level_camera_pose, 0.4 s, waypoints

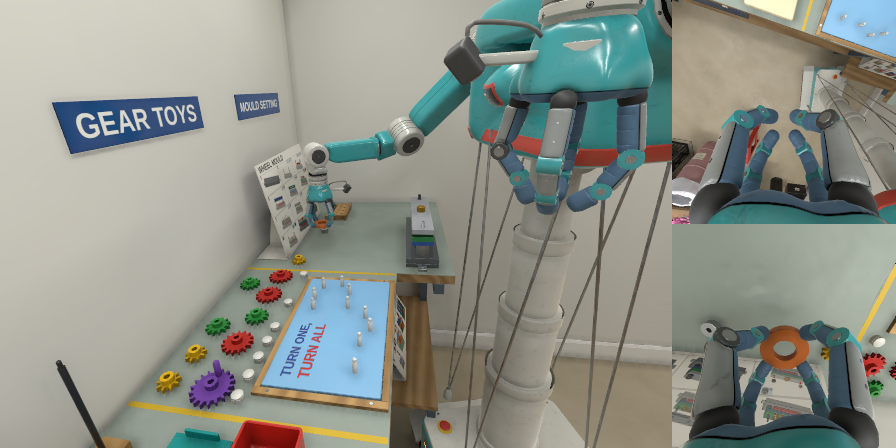R -71 382 973, 0 100 0, -76 0 -66, 47, tips 0 -30 123, 31 0 123, 0 31 123, -30 0 123. L 179 92 266, 0 100 0, -76 0 65, 21, tips 0 18 123, 18 0 123, 0 -17 123, -17 0 123. Base. Camera 477, -3 37 93, 100 7 0
R482595493500600500424500434047t500500500i500500500m500500500r500500500 L545523317500600500424500565021t500500500i500500500m500500500r500500500 B500500500

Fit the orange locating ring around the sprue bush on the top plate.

R518587492500600500424500434033t500517494i476500491m500475490r524500491 L545523316499600500424500565022t500500499r499500500
